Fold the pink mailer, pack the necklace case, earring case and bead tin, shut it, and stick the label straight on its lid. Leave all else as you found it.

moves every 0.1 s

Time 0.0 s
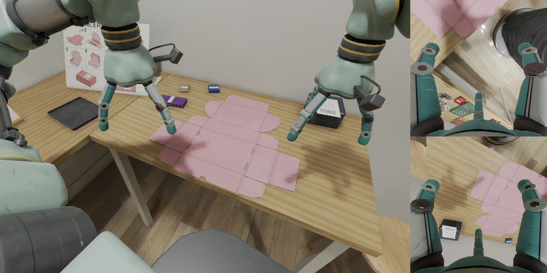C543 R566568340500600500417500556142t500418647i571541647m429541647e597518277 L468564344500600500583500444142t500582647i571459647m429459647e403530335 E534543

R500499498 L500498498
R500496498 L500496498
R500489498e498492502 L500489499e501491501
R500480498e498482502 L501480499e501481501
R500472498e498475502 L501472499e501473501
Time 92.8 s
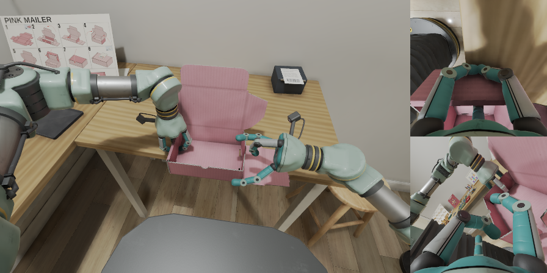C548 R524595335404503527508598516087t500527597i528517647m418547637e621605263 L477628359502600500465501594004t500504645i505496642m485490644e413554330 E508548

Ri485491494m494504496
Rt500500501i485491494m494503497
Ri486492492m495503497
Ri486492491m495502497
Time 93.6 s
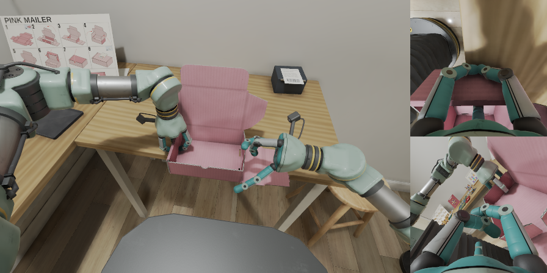C548 R524595335404504527508599514081t500528600i495497627m404556628e621605263 L477628359502600500465501594004t500504645i505496642m485490644e413554330 E508548

R499495504485510494500t500500502i492496492e526455516 L500499503
R500494505483513492500t500500502e529440522 L500499504500502500500
R500494505483513493500e523441523 L500499504
R500493504484511494500e515450520 L500499503
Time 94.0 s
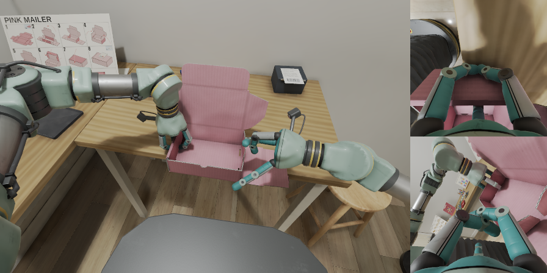C548 R524594338410519539518598493087t500528602i488493621m402557627e630588269 L477628361502600499467501594004t500504645i506496642m485490644e414554330 E508548

R499493503484510495500i498499498 L500499503501501500500
R499494504484510494500 L500499503
R499495505483512493500 L500499503500502500500
R499494507478517491500 L500499505500502500500
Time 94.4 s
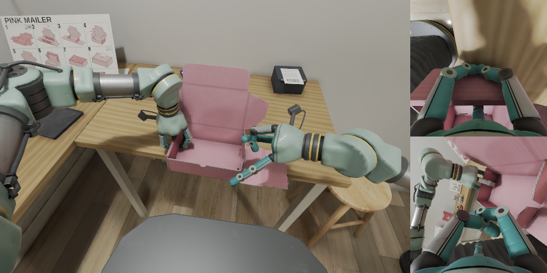C548 R524593339417534545522593471087t500528601i488493621m402557627e631579274 L477628362502600500469501595004t500504645i506496642m485490644e415554330 E508548

R499495509473522489500 L500499506500502500500
R498496510470527488500 L500499505500502500500
R498499509470530488500e473477548 L500499503
R497503507470531488500t500500501e469472550
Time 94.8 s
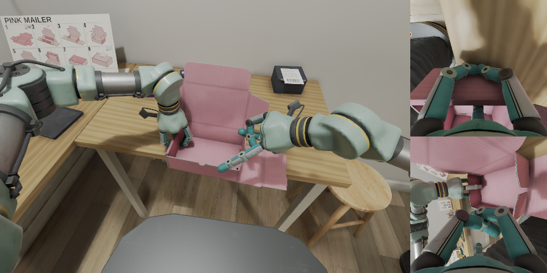C548 R524593343438560551519574435088t500528602i488493621m402557627e625575286 L477628364502600499470501596004t500504645i506496642m485490643e416553331 E508548

R497507505471532489500e464469549
R497509505472532489500 Lt500484490i486509490m516511490
R497510504472533488500 Lt500485491i487509491m515510491
R498510505472532488500
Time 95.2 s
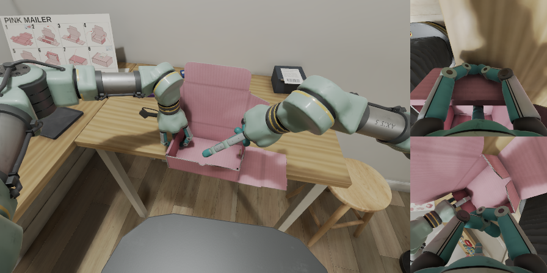C548 R524597345467583545497546411088t500529601i488493621m402557627e612565302 L478628364502600500470501596004t500504645i506496642m485490644e416553331 E508548

R498510505472532488500
R498510505472532488500
R497511505473532488500
R497512505474530489500
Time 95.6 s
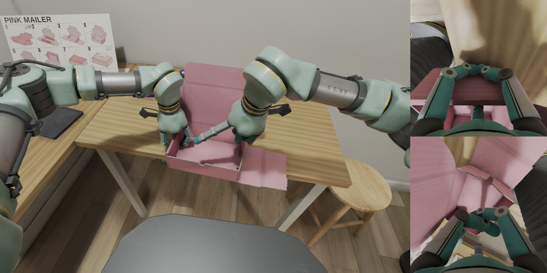C548 R524602346493597522466518408088t500529602i488493621m402557627e597556313 L478628364502600500470501596004t500504645i506496642m485490644e416553331 E508548

R496515505477527490500
R494520505482522492500
R491525504487516494500 Lt500484490i486509490m516511490
R488531503 Li487508491m515510491
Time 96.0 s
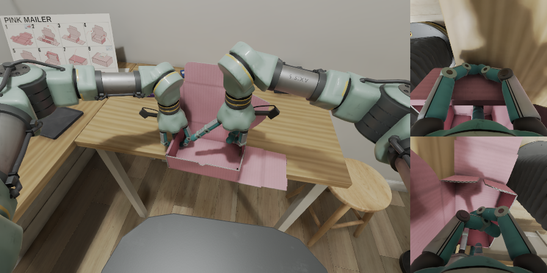C548 R522610348505600501444503417088t500529601i488493621m402557627e584556318 L478628364502600500470501596004t500504645i506496642m485490644e416553331 E508548

R486535503497504499500
R485536502
R485534502
R485528502
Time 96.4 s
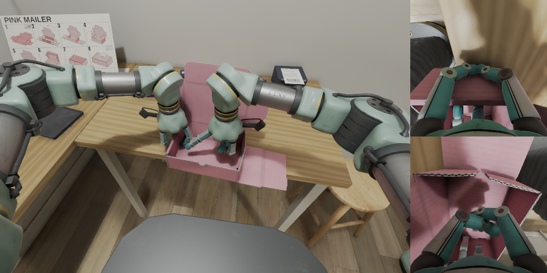C548 R517622349505600499443502418088t500529602i488493621m402557627e577563319 L478628364502600500470501596004t500504645i506496642m485490644e416553331 E508548

R484522502
R484517502
R485514502
R488512502
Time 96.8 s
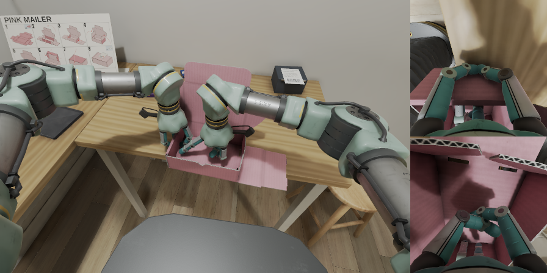C548 R511629350505600499443502418088t500529601i488493621m402557627e572568319 L478628364502600500470501596004t500504645i506496642m485490644e416553331 E508548

R491510501
R495509500
R497507500
R499507499
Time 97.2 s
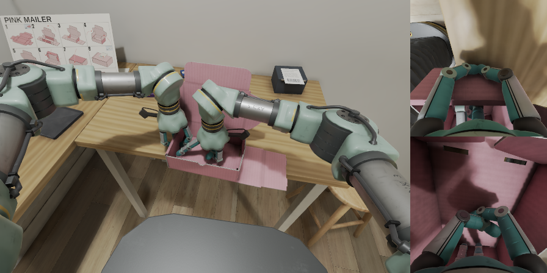C548 R509632351505600499443502418088t500529601i488493621m402557627e569570319 L478628364502600500470501596004t500504645i506496642m485490644e416553331 E508548

R500506499m501500500 Li486509490m516511490
R500506499
R500505499m502498502 Lt500482488i483510487m519513488
Rm504496504 Lt500479485i480512484m522514485
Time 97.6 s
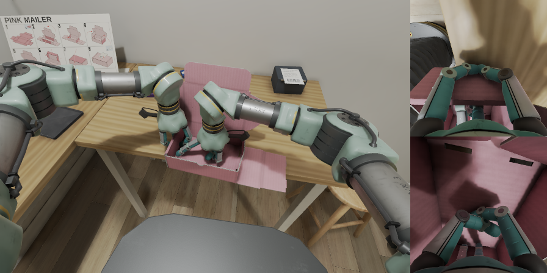C548 R509633351503600500443501418088t500529602i488493621m402557626e569572319 L477628364502600500470501596004t500504645i506496642m486490643e416553331 E508548

Lt500478484i479513482m523515483
Rm503496504
Rm502496503 Lt500480487i482511486m520513487
Rm500497501 Lt500484490i486509491m515511491
Lt500489494i491506494m510507494
Rm500497501 Lt500497499i497501499m503502499
Rm499498500 Lt500501500i501500500m499500500
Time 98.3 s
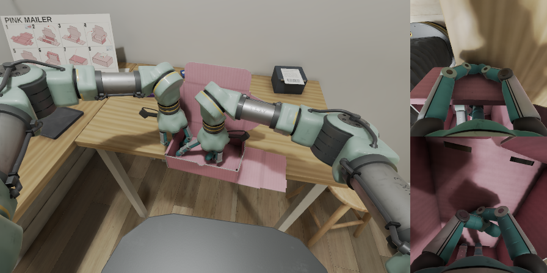C548 R509633351502600500443501418087t500529602i488493621m403556627e570572319 L478628364502600500470501596005t500505646i506496642m485490644e416553331 E508548

Rm499499500 Lt500502499i502499500m499499500
Rm499500500 Lt500503499i502498500m498499500
Lt500506499i505497500m495497500
Rm502499502 Lt500518501i512492503m490495502
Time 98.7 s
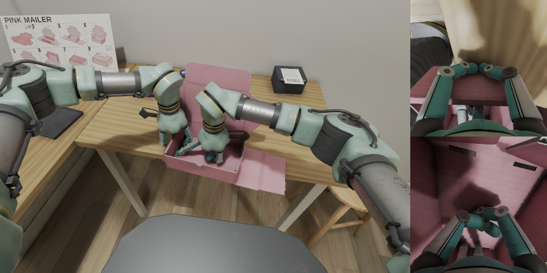C548 R509633351502600500443501418090t500529601i488493621m400557624e570572318 L477628364502600499470501596012t500510645i509495642m482488644e416553331 E508548

Rm502500501 Lt500520501i515490504
R500501498m502500502 Lt500512501i513492503m495498502
Rm505498504 Lt500502500i504498501m499501501
Lm500501501
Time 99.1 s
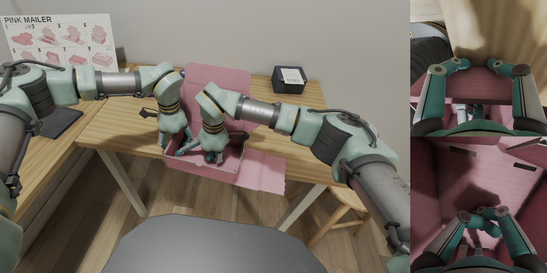C548 R509633351503600500443501418089t500529600i489493622m400558624e569572318 L478628364502600499471501596039t500526646i523486646m475485646e416553331 E508548

Rt500499501m504498505 Lt500498500m500501501
Rt500499500m505498504 Li499501501
Rm504498504
Rt500499501m500499500
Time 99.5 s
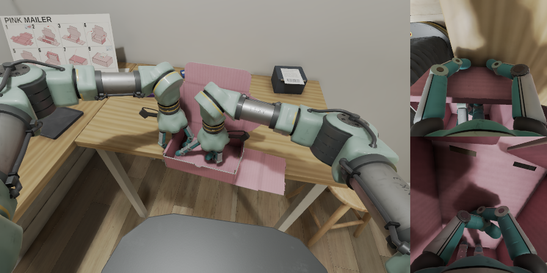C548 R509633351502600500443501418088t500529599i488493622m401557625e569572318 L478628364502600499471501596037t500525646i522487647m475485647e416553331 E508548

Rt500499502m497501497
hold
Rt500500503m499500499
Rm502499502
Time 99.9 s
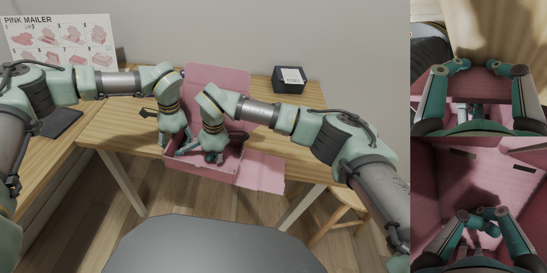C548 R509634351503600499443501418091t500529601i488493621m398559622e569572318 L478628364502600499471501596036t500525646i522488647m476486646e416553331 E508548

hold
Rm505499504 L500496499m498501501
Rt500499500m505499505 L500488499
Rm505499504 L501475499
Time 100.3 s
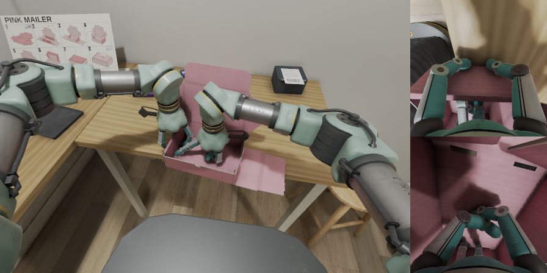C548 R509633351503600500443501418089t500529599i489493622m400558624e569572318 L477626364502600499470501596037t500525646i522488647m474486647e416553331 E508548

Rt500499501m505499504 L501460499m502501500
Rt500499502m504498504 L501452498m504501499
Rt500500503m504497504 L501456499
Rm504497504 L501467499
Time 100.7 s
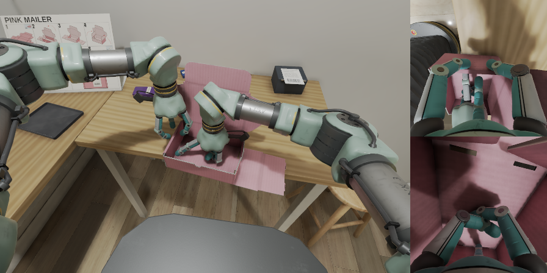C548 R509633351503600500443501418089t500529601i488493621m401557625e569572318 L478612364502600500470501596035t500525646i522488647m477487647e415544330 E508548

L501482499
hold
Rm505498504
hold
Rm505498504
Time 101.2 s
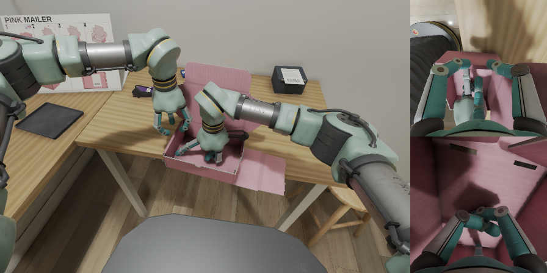C548 R508633351502600500443501418088t500529601i488493621m402557626e570572318 L478609364502600499470501596035t500525646i522488647m478487647e415542330 E508548

Rm505498504
hold
L502498499
L503498499
hold
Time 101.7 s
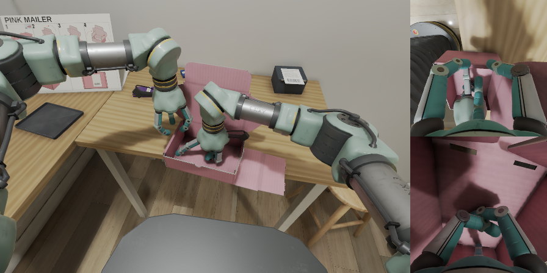C548 R508633351502600500443501418088t500529602i488493621m402557626e570572318 L478609364502600499471501596035t500525646i522488647m478487647e416542330 E508548

hold
L501499499
hold
Lt500499500i498501500m501501500
L503499496501503501500t500496500i495503500m504502500
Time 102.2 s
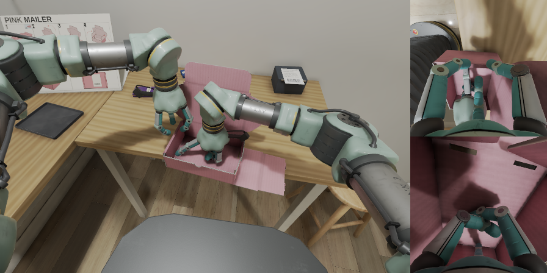C548 R508633351502600500443501418088t500529601i488493621m402557626e570572318 L478609364502600500470501596034t500525646i522488647m478488646e416542330 E508548

L507499491501506502500m504502500
L508498490501507502500t500496500i495503499m504502500
L507498493t500496500i495503499m504502500
Lt500496500i495503500m504502500
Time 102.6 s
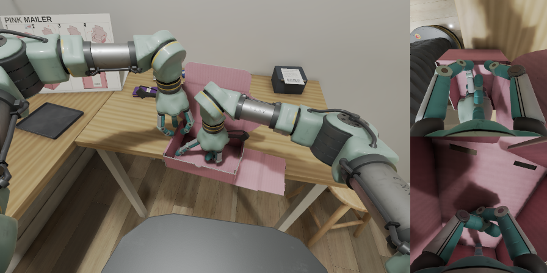C548 R508633351502600500443501418088t500529602i488493621m402557626e570572318 L480609361500600500477500597023t500520646i516491646m483490647e417541331 E508548

Lt500496500m504502500
Lt500496500i496502500m504503500
Lt500496500i495503500m504503500
Lt500496500m504503500
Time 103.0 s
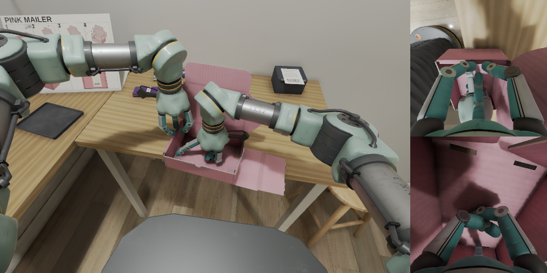C548 R508633351502600500443501418088t500529601i488493621m402557626e570572318 L480609361500600500477500597013t500515646i511493647m487492647e417541331 E508548

Lt500496500i495503500m505502500
L500502499t500496501i495503500m505502500
L500507499t500496501i495503500m505503500
L500511499t500495500m505503500
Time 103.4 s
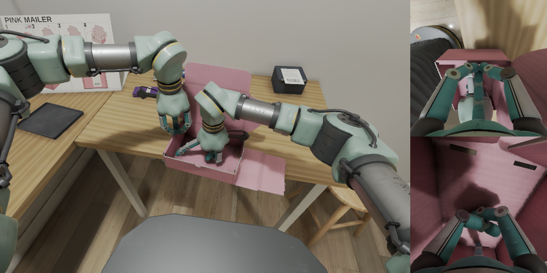C548 R508633351502600500443501418088t500529602i488493621m402557626e570572318 L480610361500600500477500597002t500510647i506497648m492495647e417541331 E508548

Rm504497504 L501512499t500497499i497502499m503501499
L501514499t500489494i486508491m514508491
L501518499t500479487i475514480m525514480
Rm505499503 L501519500t500473481i467519470m532518470
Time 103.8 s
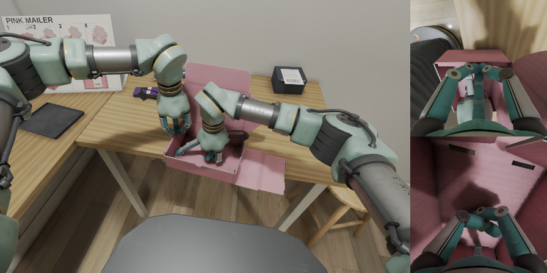C548 R509633352502600500443501418088t500529601i488493621m402555626e569572320 L480610363500600502477498597000t500507646i504497646m494497647e418542332 E508548

Rm505501503 Lt500475483i469519472
Rm506502503 Lm532517472
hold
Rm505502502
Rm504502502 Li470519473
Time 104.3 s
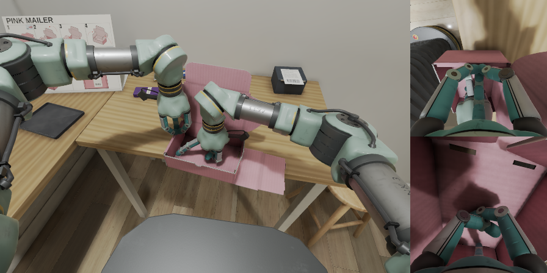C548 R509633352502600500442501418088t500529601i488493621m403557627e569573320 L480611363500600502476498597000t500506645i503497645m494498646e418543332 E508548

Rm503501502
Rm502500501
Rm502498502
Rm503496503
Rm503496504 L501514497
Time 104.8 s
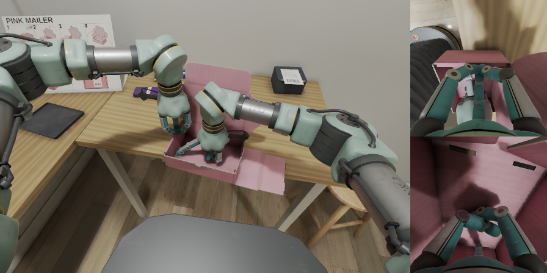C548 R509633352502600500442501418088t500529601i488493621m402556626e569573320 L480611363500600502476498597000t500506645i503497645m493498646e418543332 E508548

Rm503496504 L501511497
Rm503497503 L501507497
Rm504498503 L501504497
Rm505498504 L501502497
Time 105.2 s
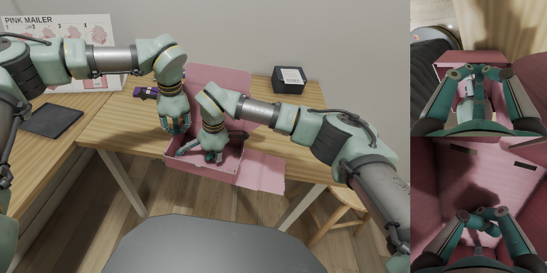C548 R508633351502600500443501418088t500529601i488493621m402556627e570572319 L480610362500600501477499597000t500506645i503497645m493498646e417542332 E508548

Rm505499503
Rm504499503 L501504497
L501505497
Rm502499502 L501508498
L501511498
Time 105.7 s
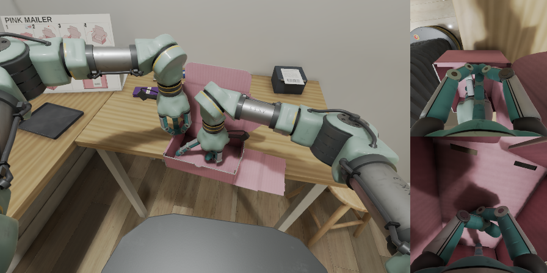C548 R509633351502600500443501418088t500529601i488493621m402557626e570572319 L480610362500600501477499597000t500506645i503497645m493498646e417542331 E508548

Rm502499502 L501515498
L501518498
Rm504499503 L501519498
Rm505499504
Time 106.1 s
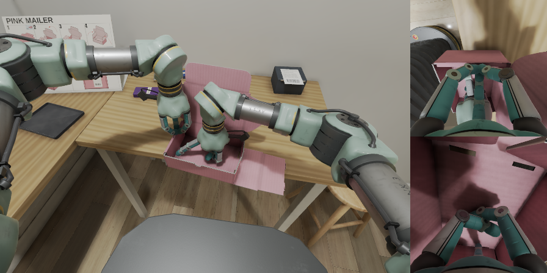C548 R509633352503600500442502418088t500529602i488492621m401556626e569572320 L480611363500600502477498597000t500506645i503497645m493498646e417543332 E508548

hold
Rm506499504
Rm506500504
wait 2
R500502499
R498500500m504499503
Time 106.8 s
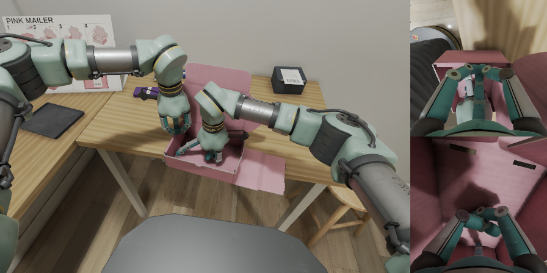C548 R509633352502600500442501418088t500529602i488493621m403557627e569573320 L480611363500600502477498597000t500506645i503497645m493498646e418543333 E508548

R496497500
R496496501m502499502 L501518497
R497497501m499500500 L501514497
Rm496501497 L501509497498501500500
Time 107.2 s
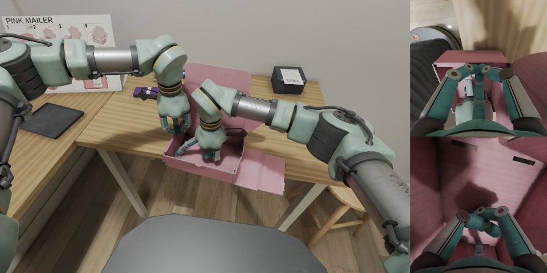C548 R507632352504600500442502418085t500529601i488493621m406555630e567571320 L480611363500600502476498597000t500506645i503497645m493498646e418543332 E508548

Rm492501494 L502504497
Rm491501492 L502499497
Rm491499493
Rm493498495 L501498497i470519472
